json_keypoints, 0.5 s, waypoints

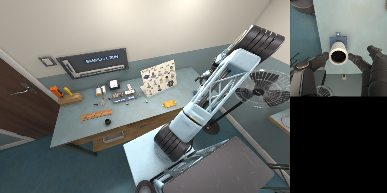R 378 -680 138, -1 0 -100, 98 -22 0, 53, tips 0 -40 175, 30 95 176, 0 37 178, -30 95 177. Base. Camera 8 170 858, 55 -27 -79, -44 -90 0
{"arm": {"points": [378.8, -679.1, 258.0, 342.4, -671.5, 138.2, 414.0, -687.8, 137.9], "thumb": [0.0, -39.8, 175.3], "index": [30.3, 94.9, 175.8], "middle": [0.0, 36.9, 177.6], "ring": [-30.3, 94.6, 176.5]}, "base": [0.0, 0.0, 0.000]}

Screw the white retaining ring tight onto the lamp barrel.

{"arm": {"points": [380.5, -678.9, 256.8, 369.1, -652.1, 136.8, 390.8, -706.7, 136.9], "thumb": [0.0, -27.3, 172.7], "index": [30.3, 95.6, 175.8], "middle": [0.0, 19.4, 173.8], "ring": [-30.3, 95.4, 176.9]}}
